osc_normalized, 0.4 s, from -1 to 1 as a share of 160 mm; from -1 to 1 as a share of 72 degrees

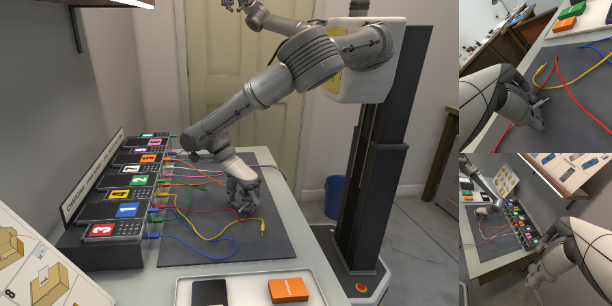R 478 -169 519, -13 12 -98, 72 69 -1, 12, tips 16 31 122, 18 71 124, 7 47 80, -11 44 71. L 472 447 9, -2 5 -100, 83 -55 -4, 4, tips 17 -36 122, 19 -66 124, 7 -47 80, -11 -43 71. Base. Camera 516 1117 487, -1 -91 -41, -100 1 0

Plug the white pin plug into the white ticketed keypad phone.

[0.000, 0.000, 0.000, 0.000, 0.000, 0.000, 0.77, 0.000, 0.000, 0.000, 0.000, 0.000, 0.000, 0.000, 0.000, 0.000, 0.000, 0.000, 0.000, 0.001, -0.004, -0.006, 0.000, 0.000, 0.000, 1.00, 0.003, -0.030, -0.002, 0.007, 0.033, -0.001, 0.000, 0.000, 0.000, 0.000, 0.000, 0.000, 0.000, 0.000, 0.000]
